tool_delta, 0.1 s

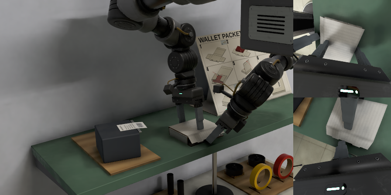R 172 487 1086, -56 79 26, 42 0 91, 0. L 120 470 1167, 9 98 -15, -53 17 83, 82. Camera 505, -2 30 95, 100 5 0

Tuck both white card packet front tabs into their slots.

R505505504500500500501 L500499499500500500499
